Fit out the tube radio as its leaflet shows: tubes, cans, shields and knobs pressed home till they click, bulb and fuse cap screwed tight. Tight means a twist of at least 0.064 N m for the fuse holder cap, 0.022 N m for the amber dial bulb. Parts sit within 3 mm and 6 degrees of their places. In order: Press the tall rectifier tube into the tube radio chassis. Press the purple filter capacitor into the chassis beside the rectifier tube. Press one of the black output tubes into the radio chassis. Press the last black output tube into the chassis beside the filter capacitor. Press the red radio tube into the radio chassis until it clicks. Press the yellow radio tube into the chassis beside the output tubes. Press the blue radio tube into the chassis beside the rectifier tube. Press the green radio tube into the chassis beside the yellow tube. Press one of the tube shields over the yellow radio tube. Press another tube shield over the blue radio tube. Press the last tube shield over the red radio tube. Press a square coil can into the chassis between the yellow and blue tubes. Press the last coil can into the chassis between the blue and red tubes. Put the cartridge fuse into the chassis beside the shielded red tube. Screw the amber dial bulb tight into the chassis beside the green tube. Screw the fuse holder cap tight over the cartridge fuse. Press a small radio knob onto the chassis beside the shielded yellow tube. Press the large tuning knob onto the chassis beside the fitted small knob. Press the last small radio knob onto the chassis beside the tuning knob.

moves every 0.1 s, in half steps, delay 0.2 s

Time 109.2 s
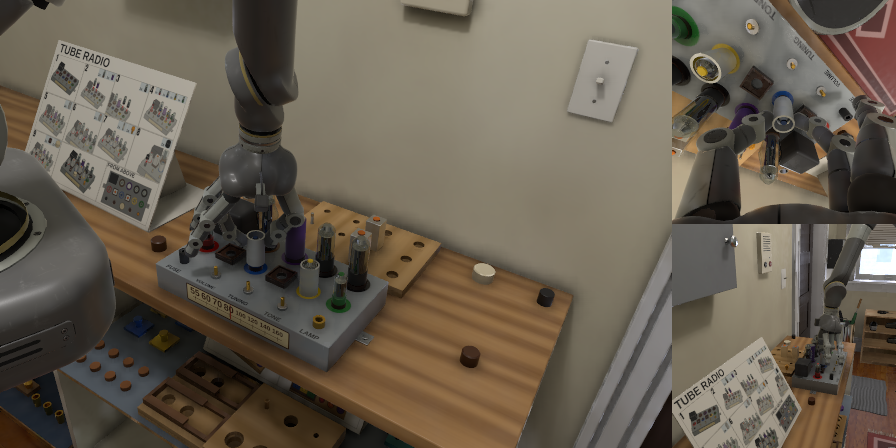C531 R477623438495599514401496489022t500475675i530598676m500521677r470596676e481469382

R500510500
R500508500
hold
hold
R500510500
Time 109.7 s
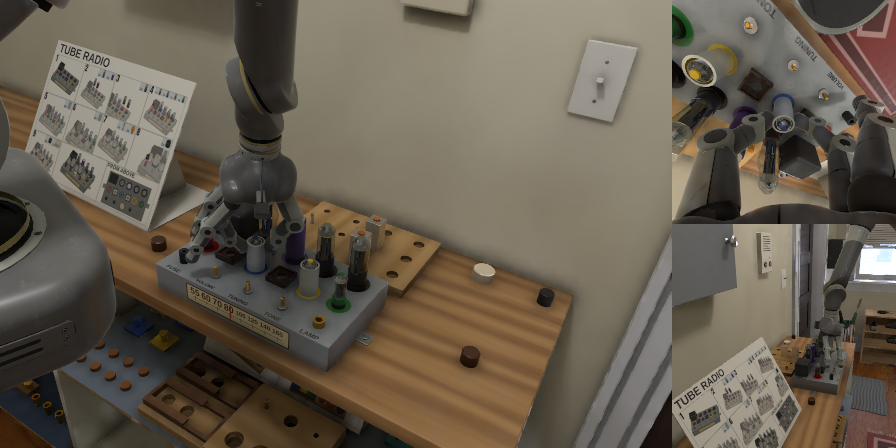C531 R477625438495599514401496489022t500475675i530598676m500521677r470596676e481470384

R500516500
R501520498
R501524498
hold
hold
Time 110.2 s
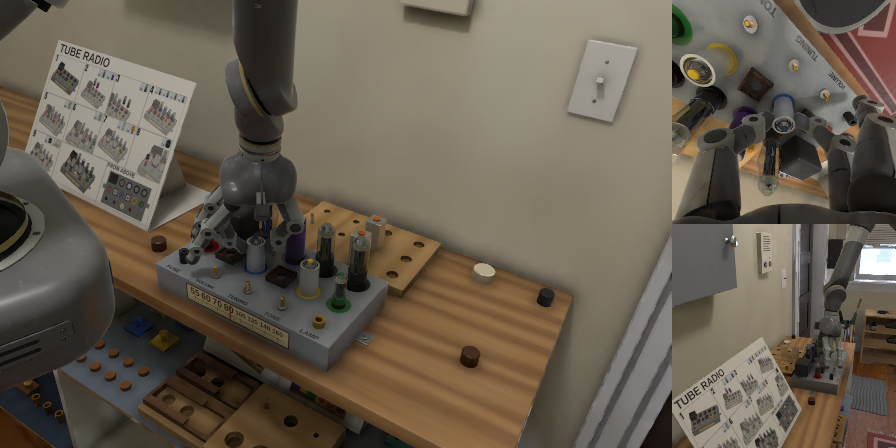C531 R477626438495599514401497489022t500476674i530598676m500521677r470596676e481471385

R499510498
R499502498
R501496498
R501492498
R501492498
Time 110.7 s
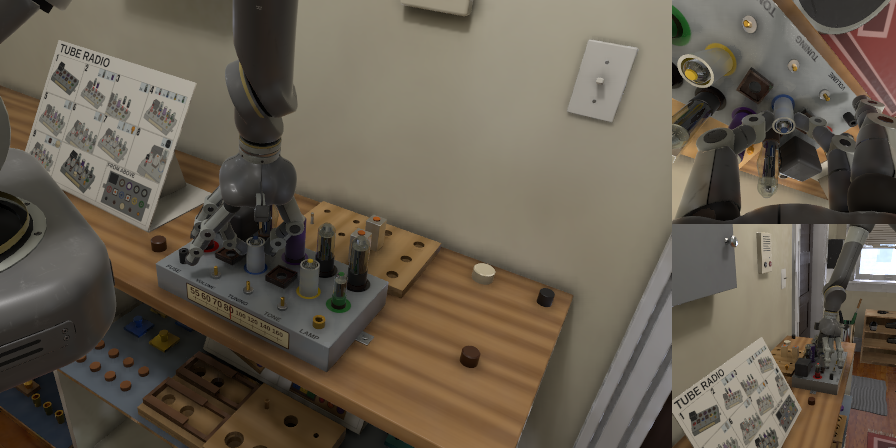C531 R477626438495599514401496489022t500476675i530598676m500521677r470596676e481471385

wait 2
R501498498t500514495m500478491
R500502500t500501500m500499500
Rt500498500m500501500
Rt500497500m500502500
Rt500496499m500503499
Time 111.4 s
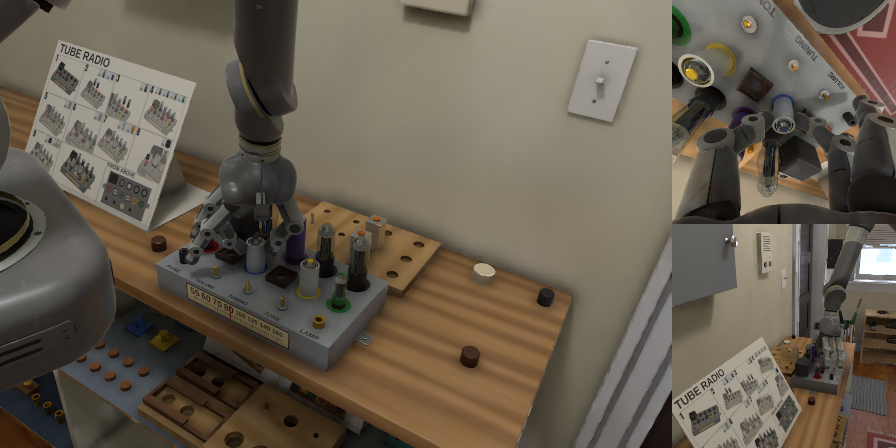C531 R477626438495599514401496489026t500474675i530598676m500523678r470596676e481471385

R500500500t500496500
R500484500t500498500m500503500
R500466500i500509495m500504500r500510495
R500448508500502500500t500499501i500516491r500517490
R501436519498504501500i500516490r500522486
R507432545496506501500t500499501i500514491r500519487
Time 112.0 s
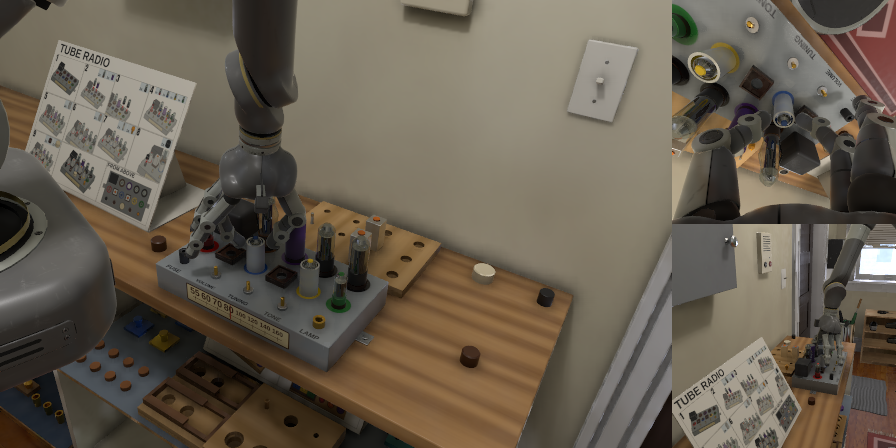C531 R477620438495599514401496489034t500470675i530601674m500528678r470600674e480466379

R513438569496508501500t500499500r500513490
R514458590494508500500i500507494r500507494
R511480602492508500500r500504497
R503508606492508500500i500505496
R497530607494508500500
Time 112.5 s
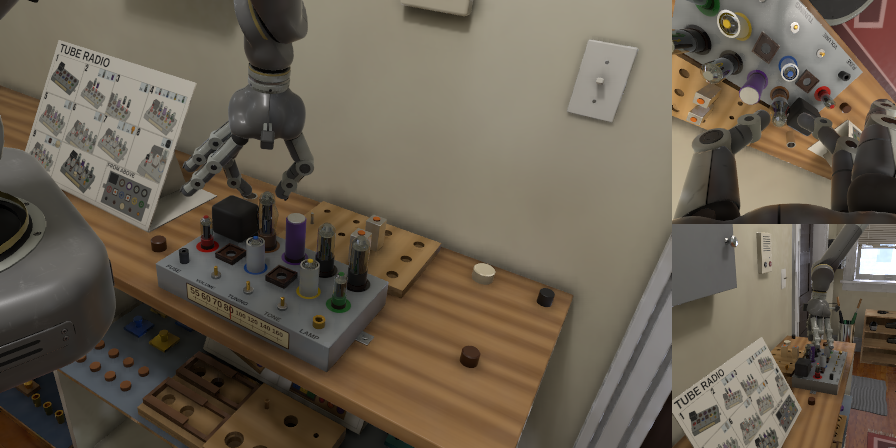C531 R480604455495599510400496496037t500469676i530616665m500529678r470622659e479467382

R492544603496506501500
R487552598496504499500i500505496
R480556594494500498500i500505495
R471556589496496499500
R458554574498488499500i500504496
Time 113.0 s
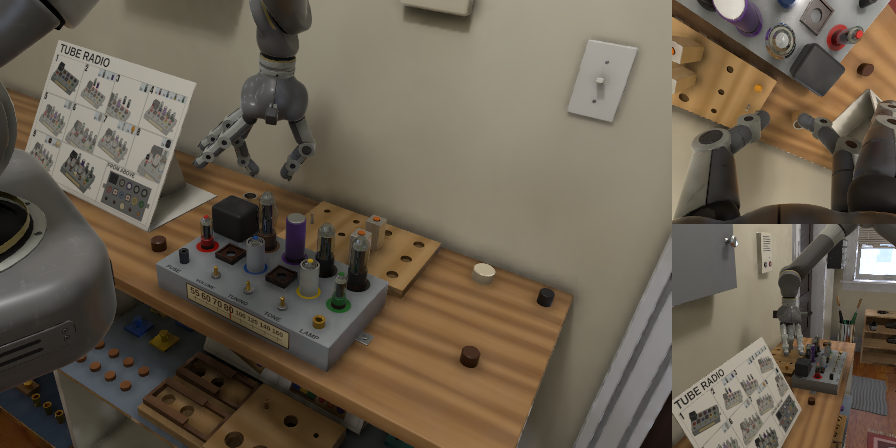C531 R478614483495600503400495502037t500469676i530621661m500529678r470624657e479488406

R451550553498482499500
R463544530501484498500
R481538510502490499500
R496524501
Ri500505496
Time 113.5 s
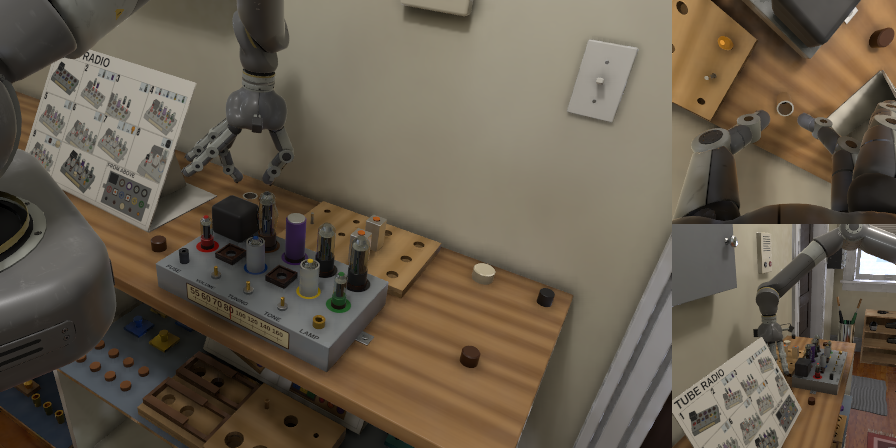C531 R467627498495600498401495490037t500469676i530621660m500529678r470624657e473503418

R500504500
hold
Ri500501499
hold
hold
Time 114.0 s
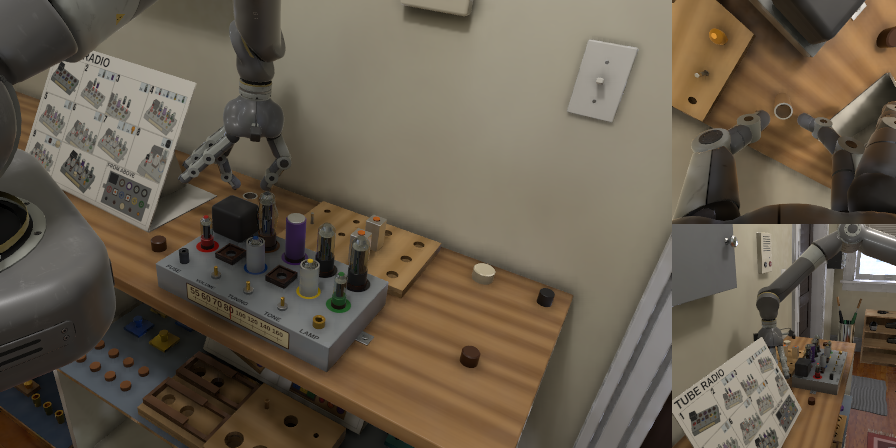C531 R467629498495600499401495490037t500469676i530625657m500529678r470624657e473504418

R500518500t500499500m500501500
R499536502
R499544502
R500538500
R501524498
hold
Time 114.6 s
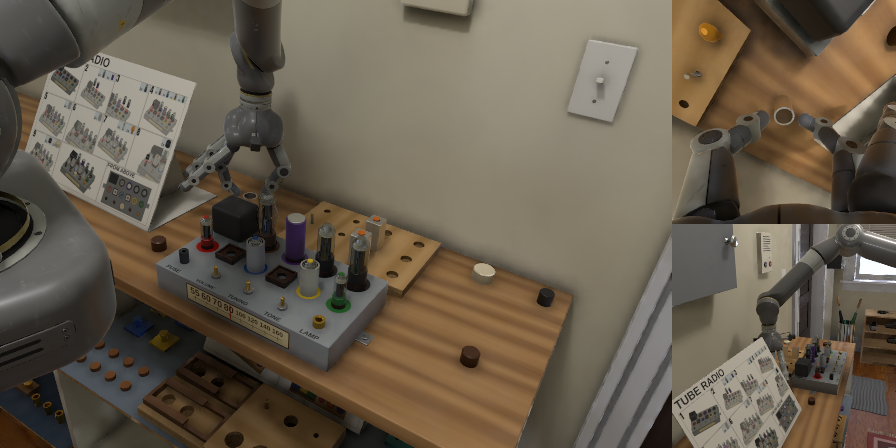C531 R467636499495600499401494490039t500468676i530625657m500530678r470624657e473509421

hold
hold
Rt500505500m500496500
hold
hold
Rt500504500m500496500
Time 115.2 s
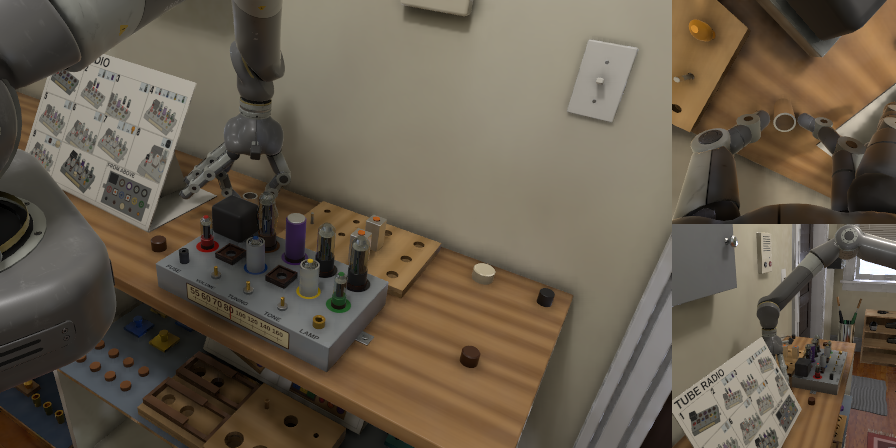C531 R467638499495600500401495490034t500470676i530625657m500528678r470624657e473510421

Rt500504500m500496500
Rt500504500m500496500
Rt500501500m500501500
Rt500509497i500497502m500485495r500497502
Rt500519492i500494505m500470487r500494505
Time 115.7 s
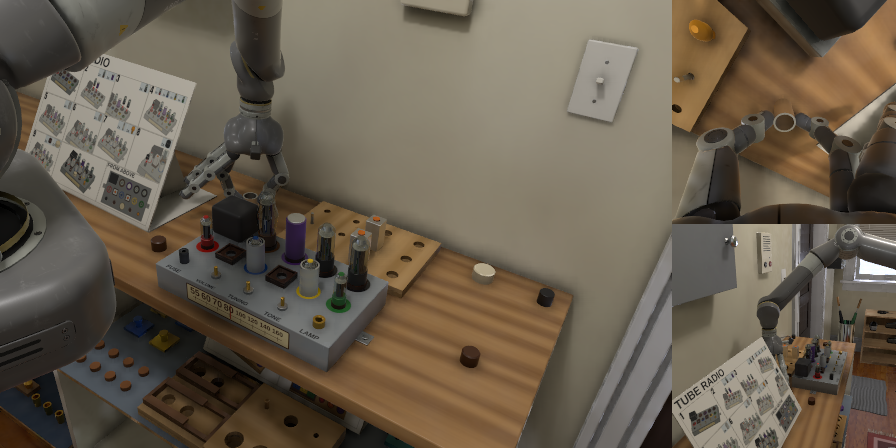C531 R467638499495600500401495490027t500474676i530625657m500525678r470624657e473510421

Rt500527488i500493506m500459479r500493506
R502492499i500492506m500461480r500492506
R502474499t500527488i500492506m500461480r500492506
R511456490500506500500i500492506r500492506
R527440476500514500500i500492505r500492505
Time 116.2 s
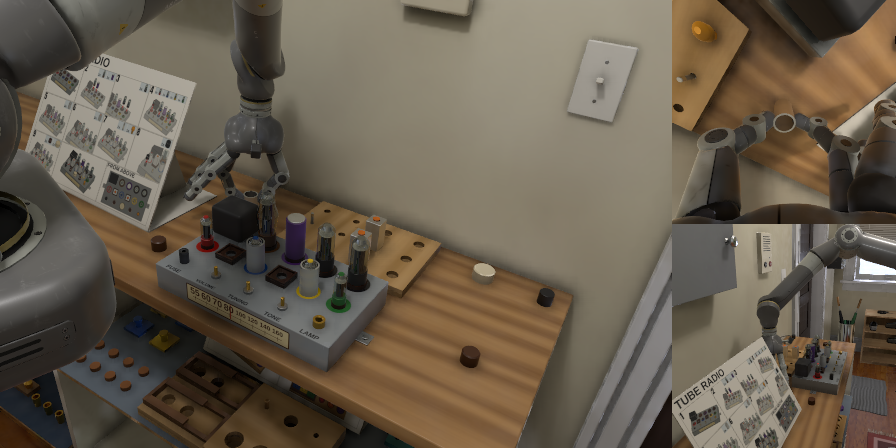C531 R467635499495600500401495490022t500476675i530615665m500522677r470615665e473508420

R536428458500518500500i500492505r500492505
R534422443499520502500i500492505r500492505
R515422434499518502500i500492505r500492505
R493422430500514500500i500492505r500492504
R472430425498512499500
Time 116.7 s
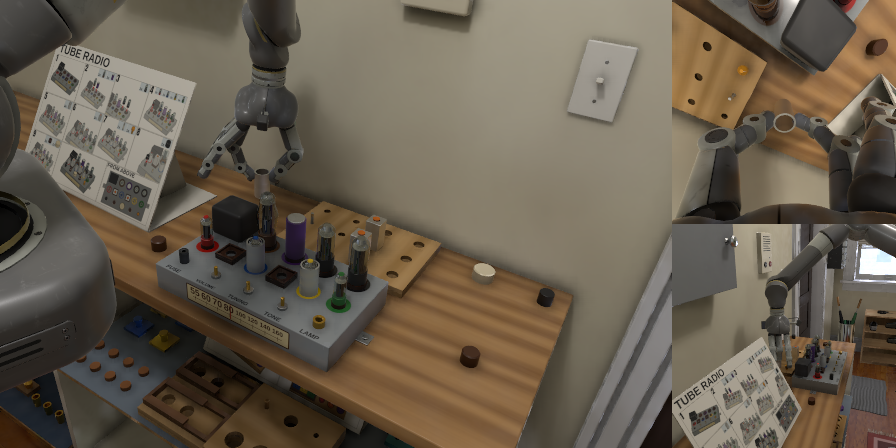C531 R474613484495600502400495507022t500477675i530602673m500522677r470602673e477488407

R455444418498512501500
R446464414498512501500r500496501
R440482412498510501500
R441500416498508501500
R446516428498506501500
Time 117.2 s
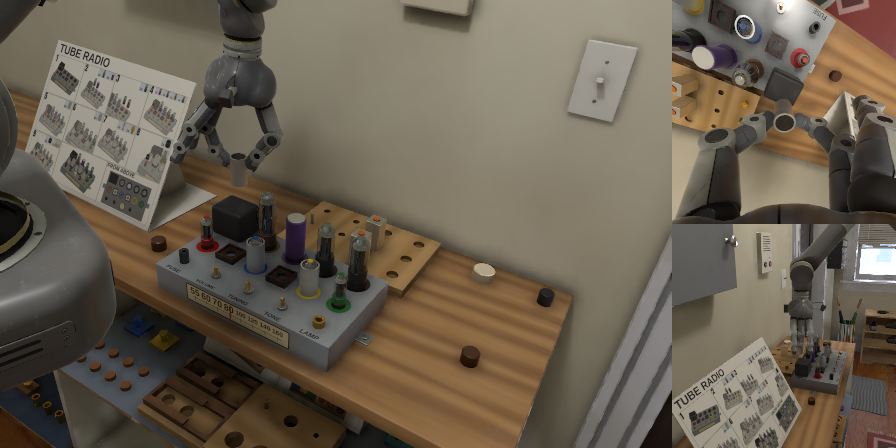C531 R463601464495600502402495517022t500477675i530598675m500522677r470595676e469466390

R462528449498504501500
R482536475498502501500
R494530490
R499516498
hold
